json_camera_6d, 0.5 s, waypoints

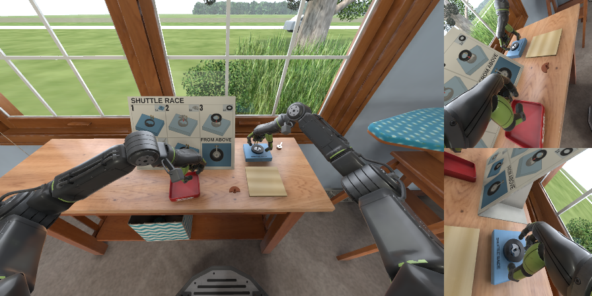R 168 -4 683, -6 78 63, -87 -34 34, 41, tips 15 9 118, 16 84 119, 6 44 66, -10 41 58, -21 41 52. L -98 100 519, 1 73 68, -69 49 -53, 7, tips 17 -31 107, 18 -63 108, 6 -44 74, -10 -40 66, -21 -39 60. Base. Camera 506, 0 -74 -68
{"right": {"position": [0.168, -0.004, 0.683], "rotation": [-0.481, 0.530, -0.699, -0.875, -0.344, 0.341], "gripper": 0.041, "thumb": [0.015, 0.009, 0.118], "index": [0.016, 0.084, 0.119], "middle": [0.006, 0.044, 0.066], "ring": [-0.010, 0.041, 0.058], "little": [-0.021, 0.041, 0.052]}, "left": {"position": [-0.098, 0.100, 0.519], "rotation": [0.720, 0.469, -0.511, -0.694, 0.492, -0.526], "gripper": 0.007, "thumb": [0.017, -0.031, 0.107], "index": [0.018, -0.063, 0.108], "middle": [0.006, -0.044, 0.074], "ring": [-0.010, -0.040, 0.066], "little": [-0.021, -0.039, 0.060]}, "base": [0.000, 0.000, 0.000]}

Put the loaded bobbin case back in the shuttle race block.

{"right": {"position": [0.212, -0.028, 0.682], "rotation": [-0.650, 0.475, -0.593, -0.758, -0.448, 0.473], "gripper": 0.023, "thumb": [0.016, 0.019, 0.108], "index": [0.017, 0.073, 0.107], "middle": [0.006, 0.044, 0.074], "ring": [-0.010, 0.040, 0.066], "little": [-0.021, 0.039, 0.059]}, "left": {"position": [-0.098, 0.100, 0.519], "rotation": [0.720, 0.469, -0.511, -0.694, 0.493, -0.525], "gripper": 0.007, "thumb": [0.018, -0.031, 0.107], "index": [0.018, -0.063, 0.108], "middle": [0.006, -0.044, 0.074], "ring": [-0.010, -0.040, 0.066], "little": [-0.021, -0.039, 0.060]}, "base": [0.000, 0.000, 0.000]}
